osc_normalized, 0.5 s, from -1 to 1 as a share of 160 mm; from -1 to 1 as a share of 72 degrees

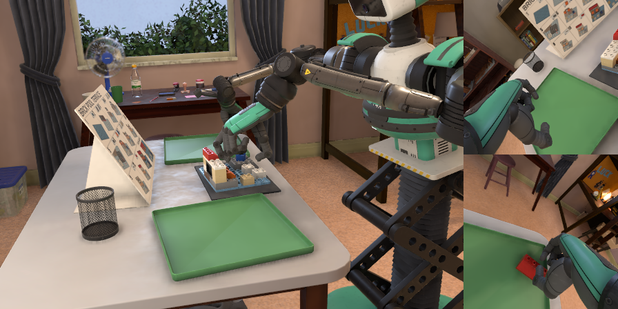R 388 -588 34, -1 0 -100, -51 -86 0, 3, tips 18 34 106, 18 60 108, 6 43 74, -10 40 66, -21 39 60. L 563 126 160, 0 0 -100, -94 34 0, 33, tips 15 -13 109, 15 -80 111, 6 -43 74, -10 -40 66, -21 -39 59. Base. Camera 830 967 459, -26 -92 -30, -96 29 -4

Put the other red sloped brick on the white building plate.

[0.002, -0.002, -0.079, 0.000, 0.000, 0.000, 0.94, 0.000, 0.000, 0.000, 0.000, 0.000, 0.000, 0.000, 0.000, 0.000, 0.000, 0.000, 0.000, 0.000, 0.000, 0.000, 0.000, 0.000, 0.000, 0.000, 0.000, 0.000, 0.29, 0.000, 0.000, 0.000, 0.000, 0.000, 0.000, 0.000, 0.000, 0.000, 0.000, 0.000, 0.000, 0.000, 0.000, 0.000, 0.000, 0.000, 0.000]
